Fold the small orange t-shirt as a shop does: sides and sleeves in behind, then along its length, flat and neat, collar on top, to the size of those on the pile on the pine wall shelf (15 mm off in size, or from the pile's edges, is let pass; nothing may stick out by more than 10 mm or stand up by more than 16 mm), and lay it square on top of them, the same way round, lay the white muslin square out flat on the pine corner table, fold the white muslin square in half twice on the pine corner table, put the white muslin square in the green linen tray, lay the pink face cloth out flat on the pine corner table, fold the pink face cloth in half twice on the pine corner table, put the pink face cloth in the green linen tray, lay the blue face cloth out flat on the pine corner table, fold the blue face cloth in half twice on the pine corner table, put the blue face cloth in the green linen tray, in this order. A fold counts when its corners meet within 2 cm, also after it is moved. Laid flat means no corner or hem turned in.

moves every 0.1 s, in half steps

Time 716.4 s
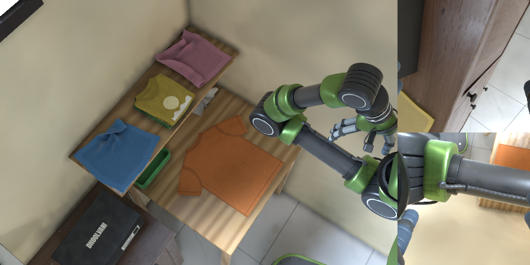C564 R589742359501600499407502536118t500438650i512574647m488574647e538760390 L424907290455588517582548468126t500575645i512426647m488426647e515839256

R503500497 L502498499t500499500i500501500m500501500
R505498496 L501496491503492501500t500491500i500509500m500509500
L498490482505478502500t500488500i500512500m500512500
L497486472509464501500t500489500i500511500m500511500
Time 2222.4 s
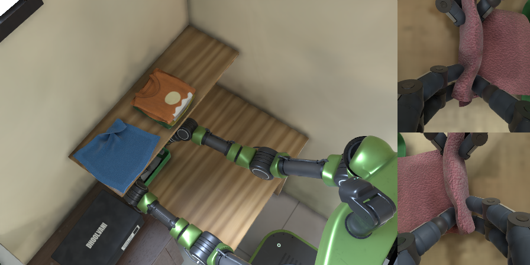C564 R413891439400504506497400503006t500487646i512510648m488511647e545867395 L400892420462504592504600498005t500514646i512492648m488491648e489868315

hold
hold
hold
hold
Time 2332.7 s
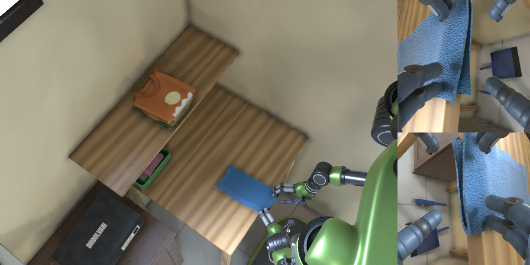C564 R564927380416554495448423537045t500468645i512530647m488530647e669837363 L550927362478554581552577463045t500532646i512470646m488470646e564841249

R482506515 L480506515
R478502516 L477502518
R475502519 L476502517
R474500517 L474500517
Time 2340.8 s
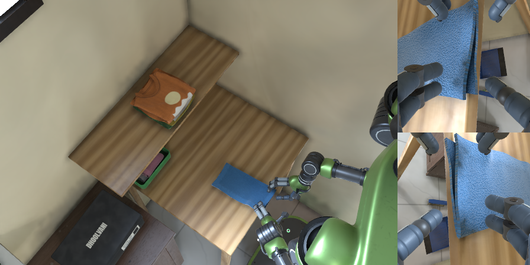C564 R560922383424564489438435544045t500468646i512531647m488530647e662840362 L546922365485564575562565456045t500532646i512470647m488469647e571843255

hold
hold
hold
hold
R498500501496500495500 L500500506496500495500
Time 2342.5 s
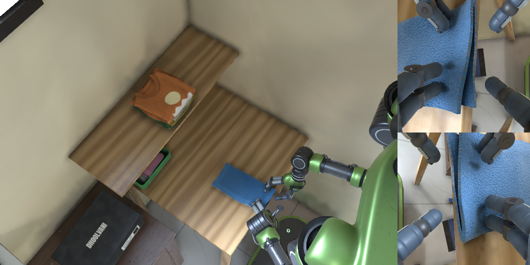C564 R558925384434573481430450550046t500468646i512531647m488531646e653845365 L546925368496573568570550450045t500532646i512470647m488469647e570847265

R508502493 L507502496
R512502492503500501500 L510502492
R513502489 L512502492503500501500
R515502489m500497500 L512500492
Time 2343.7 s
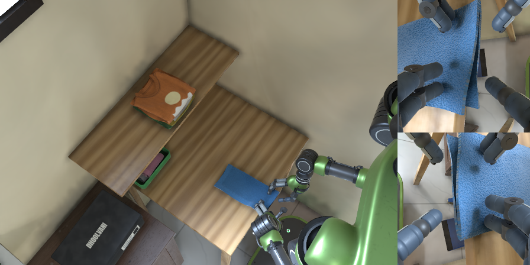C564 R561924382433572483431447549045t500468646i512531647m488529647e657843364 L549924367494572569569553451044t500532646i512470647m488471646e570846261

R502484499504500505500m500500499 L502486499504500505500
R504492499508500510500m500502500 L502494495508500510500
R506500498511500515500m500503501 L506502492511500515500
R509506497513500519500 L507508489513500519500
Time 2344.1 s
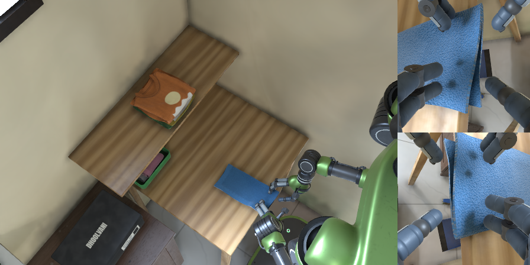C564 R561923382430569485433443548045t500468646i512531647m488529646e660841363 L549922366491570571567557453045t500532646i512470647m488470646e570845258

R511510496515500520500m500502500 L506510487515500520500
R511512496516500522500 L508512487516500522500
R511512496516500522500 L508514487516500522500
R511512496517500524500 L508514487516500522500
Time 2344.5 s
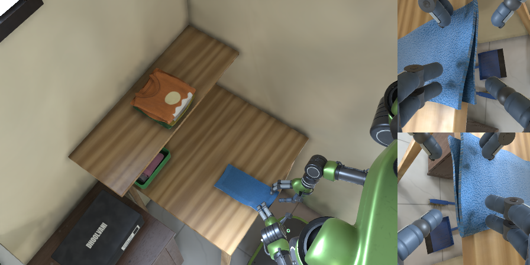C564 R563924381422562490440432542045t500468646i512531647m488531646e665839361 L550924364483562577560568458045t500532646i512470647m488470646e568842253

R512512498516500522500 L506514487515500520500
L506508492511500515500
R506504500507500508500
R502502499 L501502497
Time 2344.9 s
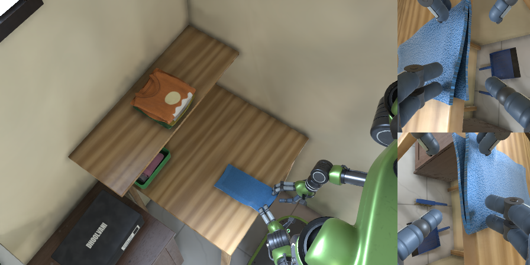C564 R564925381417555494447424538046t500468646i512531647m488531646e668837361 L551925363478555581553576463045t500532646i512470647m488470646e563841249

L500500500501500502500
hold
hold
hold
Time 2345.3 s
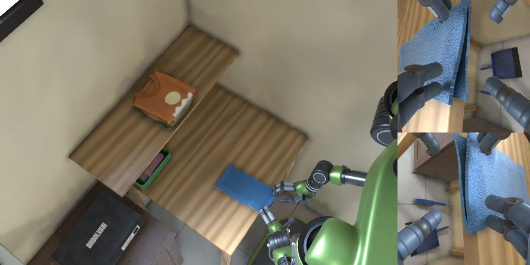C564 R564926381416555494447423537046t500468646i512531647m488531646e669837361 L551925363477555581553577463045t500532646i512470647m488470646e563841249

R492504507 L491504503
R486506513 L482506508
R480506517 L477506512
R479504518 L475504515
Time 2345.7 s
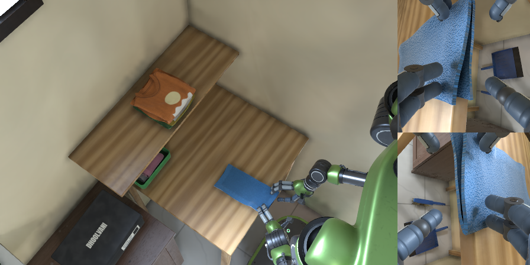C564 R562926383416555494448423537046t500468646i512531647m488531646e666838361 L548926364478555581552577463045t500532646i512470647m488470646e565842251

R478502516 L477502514
R478500516 L477502514
R480500515 L478500516
R479498513 L480500515
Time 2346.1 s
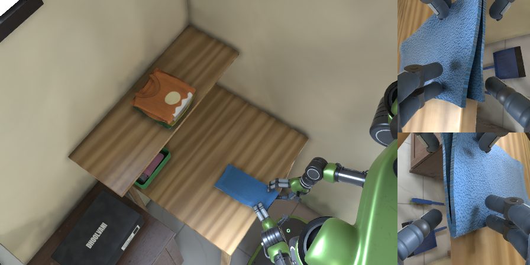C564 R559926385416555494448423537046t500468646i512531647m488531646e663840361 L545926366478555581552577463045t500532646i512470647m488470646e568843254

R484494510 L485494511
R491488505 L491488505
R497482503 L497482503
R501480502 L500478500
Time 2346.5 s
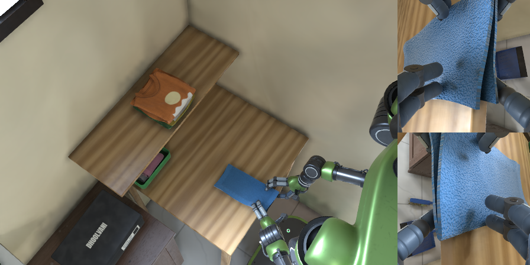C564 R557925386416555494447423537046t500468646i512531647m488531646e662840361 L543925368477555581553577463045t500532646i512470647m488470646e569843255

R502476499 L502476499
R502474499 L502474499
R500474500 L500474500
R498476501 L498478501
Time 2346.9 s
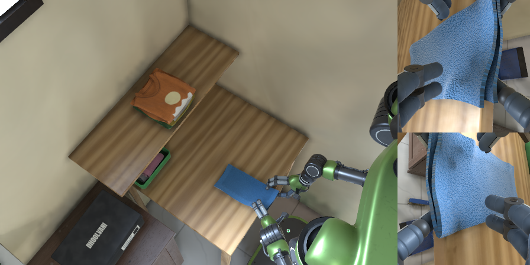C564 R557921386416555494447423537046t500468646i512531647m488531646e663839360 L544921367478555581552577463045t500532646i512470647m488470646e569843253

R498480501 L498480501
R498482501 L498482501
hold
L500492500
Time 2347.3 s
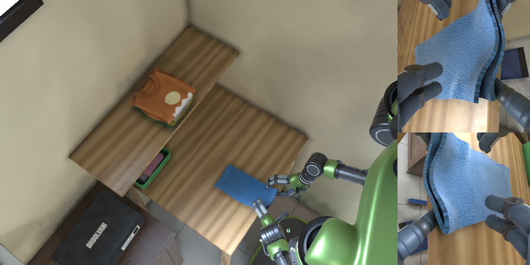C564 R557918386416555494447423537046t500468646i512531647m488531646e664839360 L543918367477555581552577463045t500532646i512470647m488470646e570842253

hold
hold
hold
R502500499t500505500i500495500m500496500 L502502499t500496500i500504500m500504500
R503502497m500495500 L502504499t500495500i500505500m500505500
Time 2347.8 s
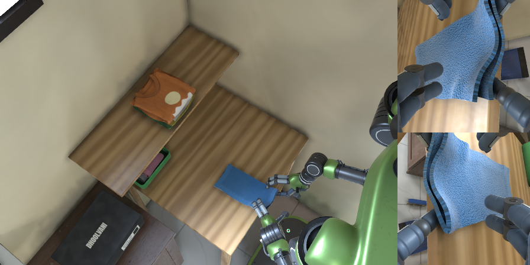C564 R557918386416555494447423537042t500470646i512529647m488529646e664839360 L543918367477555581553577463042t500530646i512471647m488471646e570842252

R505504496t500505500i500495500 L503506497t500495500i500505500
R505506496t500505500i500495500m500495500 L503506497t500495500i500505500m500505500
R505506496t500505500i500495500m500495500 L505506496t500495500i500505500m500505500
R503506497t500505500i500495500 L505506496t500495500i500505500
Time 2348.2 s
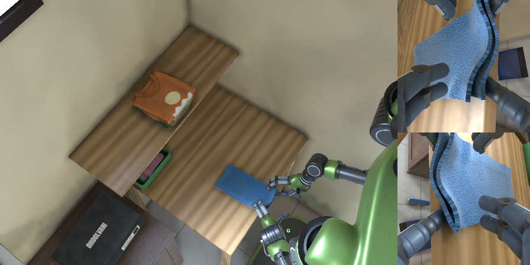C564 R558919386416555494448423537030t500476646i512523647m488524646e664839360 L544919367477555581553577463030t500524646i512477647m488477646e569842252

R503506497t500505500i500495500m500495500 L505506496t500495500i500505500m500505500
R505508496t500505500i500495500m500496500 L506506498t500495500i500505500m500504500
Rt500505500i500495500m500496500 L504506499t500495500i500505500m500504500
R506506498t500505500i500495500m500496500 L503506497t500495500i500505500m500504500
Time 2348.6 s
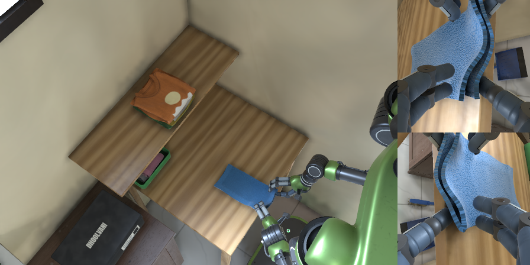C564 R558920385416555494447423537020t500482646i512518647m488519646e665838360 L545920367477555581552577463019t500518646i512483647m488481646e569842252

R504506499t500505500i500495500m500496500 L503506497t500495500i500505500m500504500
R506506498t500506500i500495500m500496500 L505506496t500495500i500505500m500504500
R505506496t500506500i500494500m500496500 L505506496t500495500i500505500m500504500
R505506496t500506500i500494500m500496500 L505506496t500495500i500505500m500504500
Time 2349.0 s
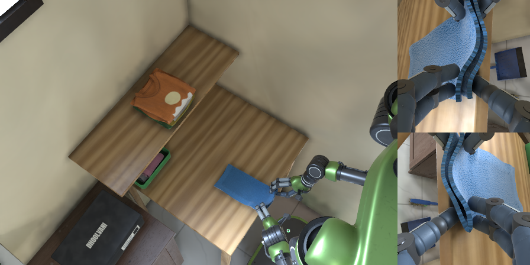C564 R559921385416555494447423537008t500488646i512512647m488515646e665838360 L545921366477555581552577463009t500513646i512488647m488486646e568842252

R503506497t500506500i500494500m500495500 L505506496t500495500i500505500m500504500
R503506497t500506499i500494499m500495500 L505506496t500495500i500505500m500505500
R503506497t500506499i500493499m500495500 L504506499t500494500i500506500m500505500
Rt500505499i500492499m500495500 L504506499t500494499i500507499m500505500
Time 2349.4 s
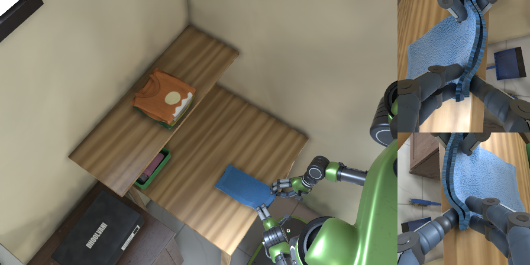C564 R560922384416555494448423537003t500491647i512510648m488511647e665838360 L546922366477555581553577463004t500510647i512491648m488488647e568842251

R504504499t500502499i500497499m500494500 Lt500498499i500508499m500506500
R502502499m500493499 Li500504498m500507499
Rm500493499 Lm500508498
Rm500492499 Lm500509498
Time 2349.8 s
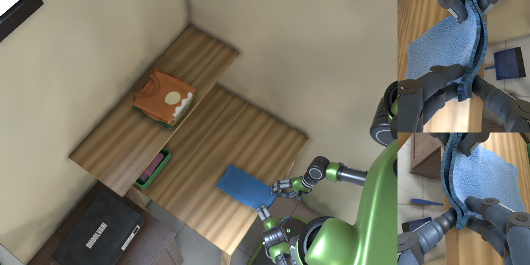C564 R560922384416555494447423537002t500489647i512509648m488508648e666838360 L546922365477555581552577463003t500512647i512492648m488491648e568842251

Rm500492499
Rt500506498i500495498m500495498 Lt500494497i500505498m500505498
Rt500512495i500491496m500492495 Lt500488495i500508497m500508496
Rt500517493i500487495m500488494 Lt500484493i500512495m500511494
Rt500517492i500487495m500487494 Lt500483492i500513494m500513494
Rm500487494
Li500512495
hold
L500498500
R497496503 L498496501
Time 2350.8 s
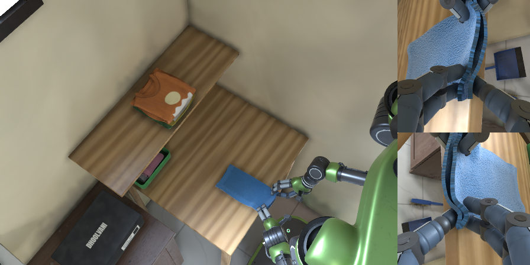C564 R560922384416555494447423537000t500490646i512508647m488507648e666838360 L546922366477555581552577463001t500511646i512493647m488492647e568842251

R495490504497500499500 L494490502499500498500
R493486504 L493488504
R491484505497500497500 L491486505497500497500
R490484508 L490484508497500497500
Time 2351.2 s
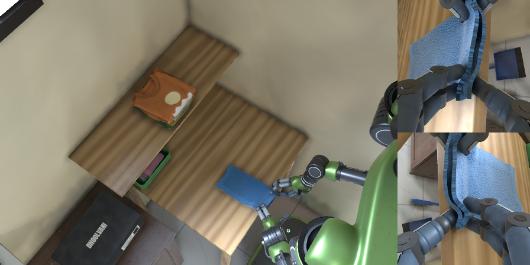C564 R559921385417555494447424538000t500490646i512508647m488507648e665838360 L545921366478555580553576462001t500511646i512493647m488492647e569842252

R488484508499500496500 L488484508496500495500
R487484511496500495500 L485482511
R485482511496500495500 L483482512496500495500
R481480513496500495500 L481480513496500495500
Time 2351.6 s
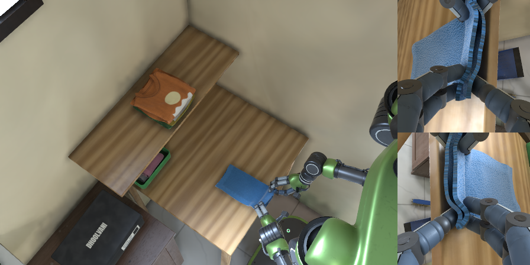C564 R557918386418557493445426539000t500490646i512508647m488507648e663839360 L543918367479557579555574461001t500511646i512493647m488492647e571843254

R477478514496500495500 L479478513496500495500
R475478515496500493500 L477478514496500493500
R474476515496500493500 L476476517496500493500
R472474518495500491500 L472474518496500493500
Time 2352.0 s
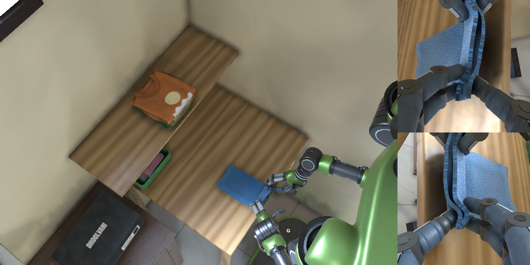C564 R554915388420559492443429541000t500490646i512508647m488507648e660841361 L540915369481560578557571459001t500511646i512493647m488492647e573844257

R470472519495500491500 L471472520496500493500
R469470521493500492500 L468470519493500492500
R467468522493500492500 L467468522493500492500
R465468522493500492500 L467468522492500490500
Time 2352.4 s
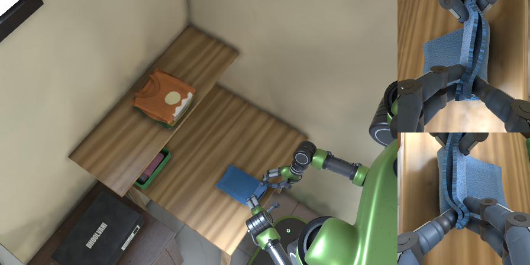C564 R549911392423563490440433543000t500490646i512507647m488507648e654844364 L536910372484563576560567457001t500511646i512493647m488493647e573846263

R465466522493500492500 L465466522492500490500
R463466523492500490500 L465466522492500490500
R463466523492500490500 L463464523492500490500
R462468524492500490500 L463468523492500490500
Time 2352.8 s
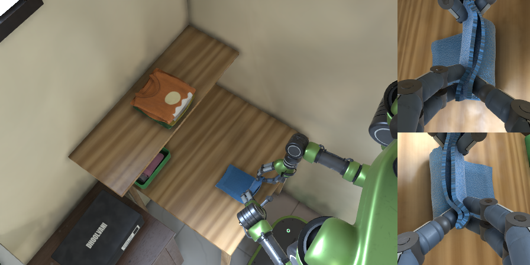C564 R543905395426566487436438546000t500490646i512507647m488507647e647847367 L530905376488567574564562455001t500511646i512493647m488493647e571848270

R462474524494500489500 L462474524492500490500
R462484524494500489500 L462484524492500490500
R463496523492500490500 L463496523492500490500
R463508523492500490500 L465508522494500489500
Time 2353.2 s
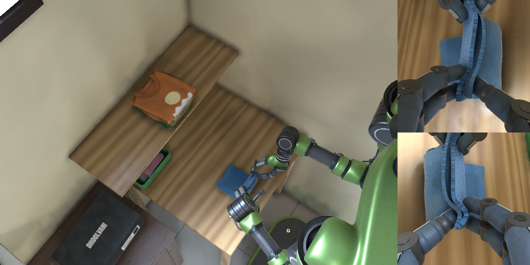C564 R537903399430570485433443548000t500490646i512507647m488507647e639849372 L524902380491570571567557452001t500511646i512493647m488493647e567850279

R465516522492500490500 L465518522495500491500
R465522520495500491500 L465524522493500492500
R467524520495500491500 L467524522493500492500
R468524519496500493500 L470524519493500492500
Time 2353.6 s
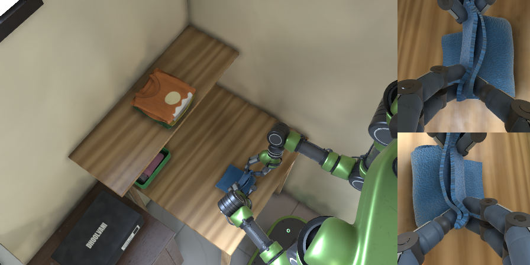C564 R532906402433573482430448550000t500490646i512507647m488506647e630851377 L519906383495573568570552450001t500511646i512493647m488493647e562851286

R472524518496500493500 L472522516
R475522515496500493500 L475522515496500495500
R477520514496500495500 L477520514496500495500
R479518513 L479518513
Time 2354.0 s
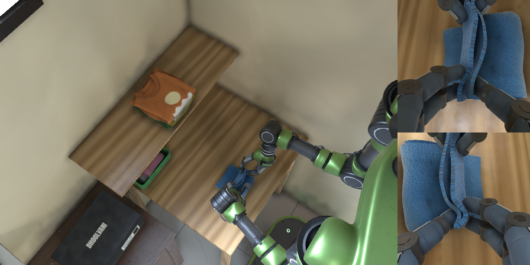C564 R527910405436574480429452551000t500490646i512507647m488506647e624852381 L514910386498575567571548449001t500511646i512493647m488493647e558852292

R481516513 L481514513
R482514510 L482514510
R484512510 L484512510
R485512507 L485512507
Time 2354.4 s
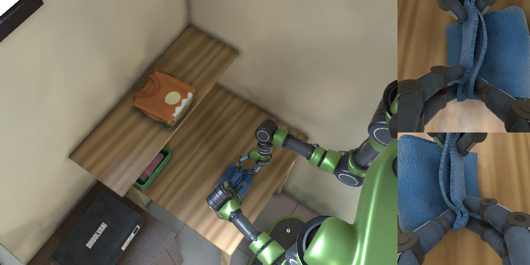C564 R524912407437575480428453551000t500490646i512507647m488506647e620852383 L511912388498575566572547449001t500511646i512493647m488493647e555851295

R486510509 L487512506
R487510506 L487510506
R489508506 L490508508
R493506504 L493506504
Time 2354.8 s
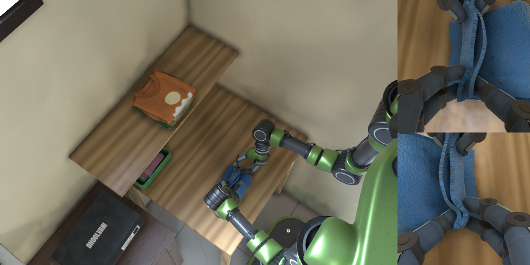C564 R522914408437575480428453551000t500490646i512507647m488506647e618851384 L509914389498575566572547449001t500511646i512493647m488493647e553851297

hold
hold
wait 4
R501498497 L501498497
L503498497
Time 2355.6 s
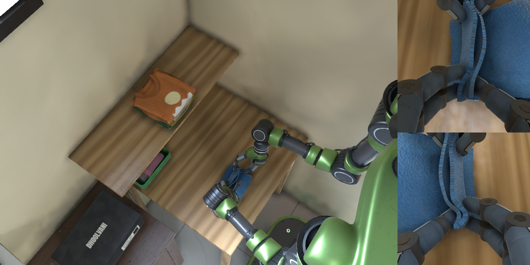C564 R521914409437575480428453551000t500490646i512507647m488506647e617851385 L509914390498575566572547449001t500511646i512493647m488493647e553851297

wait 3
R502498499
hold
hold
R500498500 L498498501
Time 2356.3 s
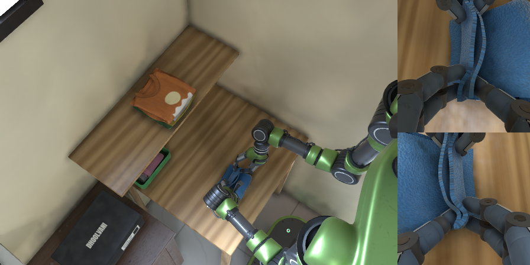C564 R521914409437575480428453551000t500490646i512507647m488506647e617851385 L509914389498575566572547449001t500511646i512493647m488493647e553851297

R496498501 L495498504
R495500504 L493500504
R493504504 L493502504
R495508504 L493506504
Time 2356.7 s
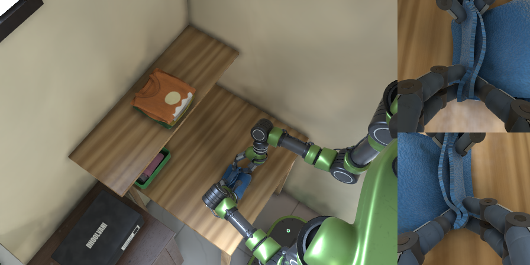C564 R520915409436575480428453551000t500490646i512507647m488506647e617851385 L508915390498575566572547449001t500511646i512493647m488493647e552851298

R496510501 L495508504
R498510501 L496512501
R500512500 L500512500
R500512500 L501512497
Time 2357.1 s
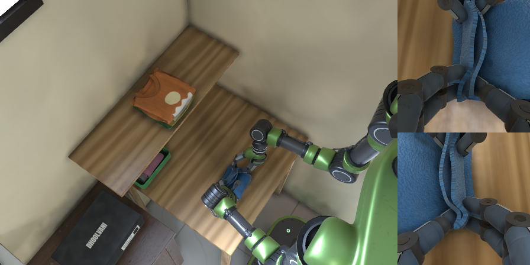C564 R520917410436575480428453551000t500490646i512507647m488506647e616851386 L507917391498575566572547449001t500511646i512493647m488493647e552851299

R500512500 L501512497
R500508500
hold
R501502497 L502502499
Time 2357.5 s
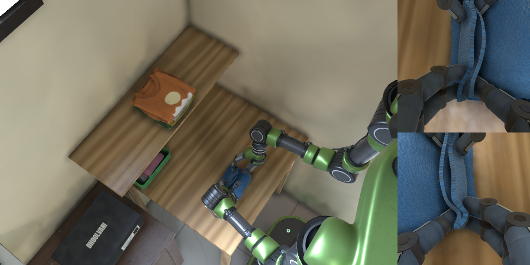C564 R520918410436575480428453551000t500490646i512507647m488506647e615851386 L507918391498575566572547449001t500511646i512493647m488493647e551851299

hold
L502500499
hold
Rt500515493i500489495m500488495 Li500511495m500511495
R498498501t500507495i500497497m500497497 L498498501t500493495i500503497m500503497
R497496503t500491498i500512499m500512499 L495496504t500508499i500488500m500488500
R493494504t500480499i500522500m500523499 L493494504t500519500i500478500m500478500
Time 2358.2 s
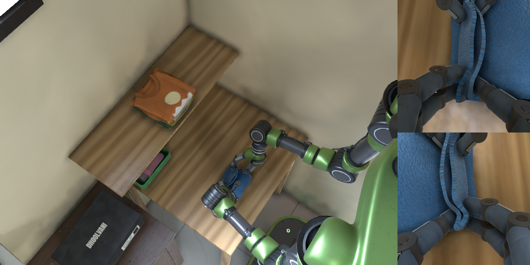C564 R520918410437575480428453551002t500489645i512509646m488508646e615851386 L507918391498575566572547449003t500512645i512491646m488491646e551851300

R492494507t500477500i500524500m500524500 L493494504t500521500i500476500m500477500
R492494507t500479500i500517500 L493492504t500520500i500483500m500484500
R493494504t500485500i500507500m500508500 L493494504t500514500i500492500
R493494504t500489500m500502500 L493494504t500510500i500498500m500498500
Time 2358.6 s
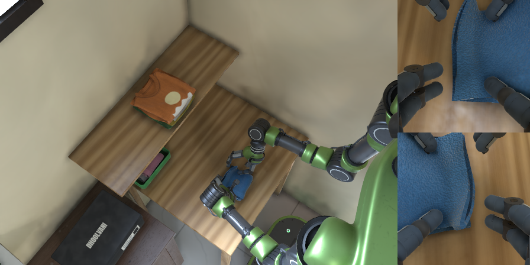C564 R518917411436575480428453551047t500467645i512531646m488531646e614851387 L505917392498575566572547449045t500532645i512469646m488470647e550851301

R493494504 L493494504t500507500
R493494504t500495500 L493494504
R494494506t500498500 L491494505t500503500
R492494507t500500501 L492494507t500501500
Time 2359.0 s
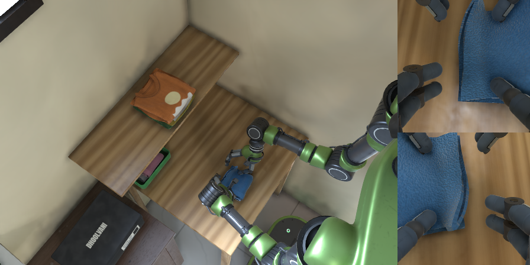C564 R517916412437575480428453551052t500462645i512531647m488531646e612851388 L504916393498575566572547449051t500538645i512469647m488469647e549851302

R492494507t500502501 L492494507t500498501
Rt500503501 Lt500497501
Rt500504500 Lt500496501
Rt500504500 Lt500496500
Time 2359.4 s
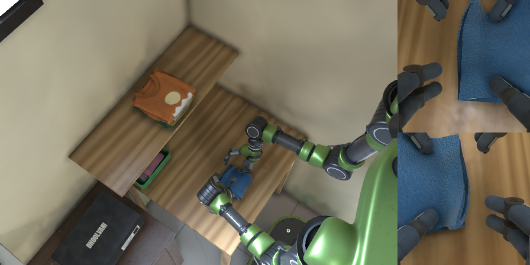C564 R516916413437575480428453551050t500464646i512531647m488531646e611851388 L503916394498575566572547449049t500535646i512469647m488469647e548850303

Rt500504500 Lt500496500
Rt500504500
Lt500497500
Rt500502500
hold
R499498498t500499500
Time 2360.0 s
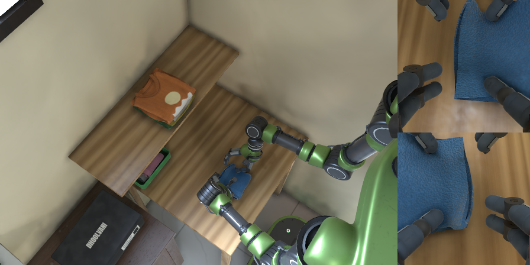C564 R516916413437575480428453551045t500469646i512531647m488531646e611851388 L503915394498575566572547449044t500531646i512469647m488469647e548850303

R501490497t500499500 L501490497
R501482497 L501482497
R502474499 L501474497t500501500
R503472497 L504472499
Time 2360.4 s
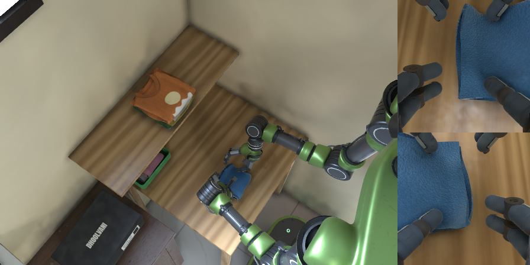C564 R516913413437575480428453551045t500468646i512531647m488531646e611851388 L503913394498575566572547449044t500531646i512469647m488469647e549850302

R505474496 L508474499
R508480491 L514480497
R509488490 L515488499
R509492490 L516494499
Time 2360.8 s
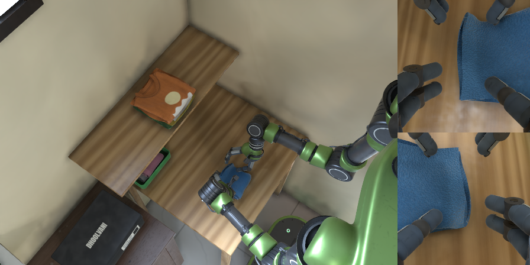C564 R517910412437575480428453551045t500468646i512531647m488531646e613851387 L505910394498575566572547449045t500531646i512469647m488469647e550851301

hold
R504498494
hold
hold
hold
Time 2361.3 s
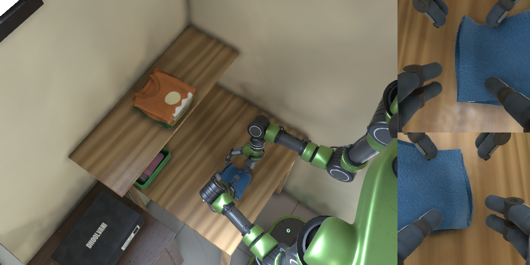C564 R517910411437575480428453551045t500468646i512531647m488531646e614851387 L506910394498575566572547449045t500531646i512469647m488469647e550851301

R502514499 L502514499
R502528499 L502528499
R502538499 L502536499
R502538499 L501538497
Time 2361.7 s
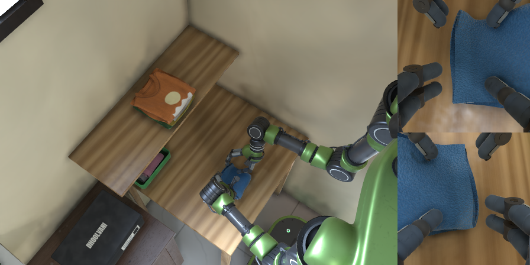C564 R517914411437575480428453551045t500468646i512531647m488531646e613851387 L506914394498575566572547449045t500531646i512469647m488469647e550851301

R500528500 L501530497
R501518497 L501520497
R506510494 L506510494
R513506489 L513504489
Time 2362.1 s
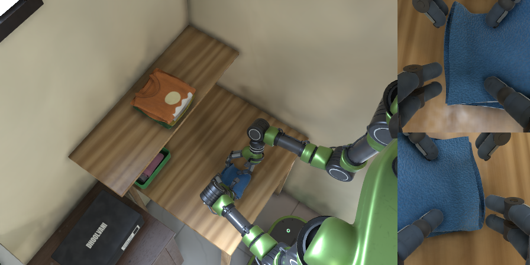C564 R518917411437575480428453551044t500469645i512531647m488531646e613851387 L506917393498575566572547449044t500530645i512469647m488469647e550851302

R522504484 L522502484
R531502479 L531502479t500502500
R541502471 L539500472t500503500
R550500466t500497500 L548500467
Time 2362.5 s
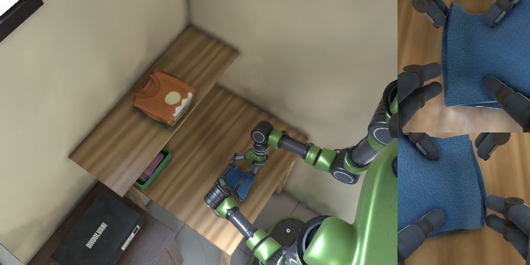C564 R522917408436575480428453551043t500471645i512531647m488531646e617851385 L510917390498575566572547449043t500529645i512469647m488469647e553851298

R558500459t500496500 L554500460t500504500
R563500455t500496501 L561500456
R568500452t500495501 L564500453t500504501
R567500450 L566500452t500504501
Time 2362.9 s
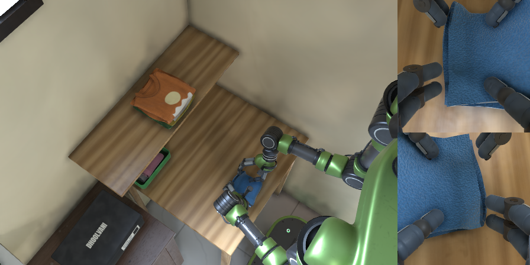C564 R531917401436575480428453551044t500470645i512531647m488531646e626851379 L519917384498575566572547449044t500531645i512469647m488469647e559852290

R566500452 L563500455t500504501
R561500456t500495501 L557500457t500504501
R555500462 L551500464
R546502467 L544502468
